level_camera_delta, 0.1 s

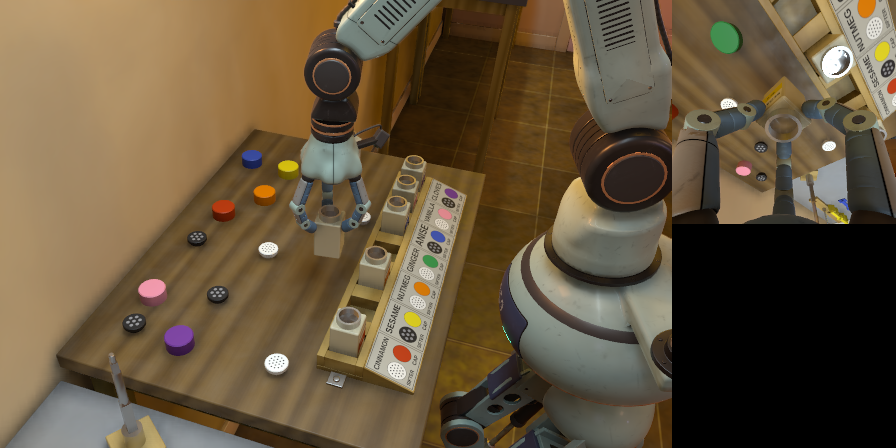R 10 585 770, 0 100 1, 8 1 -100, 44, tips 0 -30 146, 25 14 146, -27 15 146. Base. Camera 1570, 2 61 79, 100 -4 0

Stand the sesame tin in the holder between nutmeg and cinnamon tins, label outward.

R512484479499538499485t500516494i479488490m521488490 B500500500
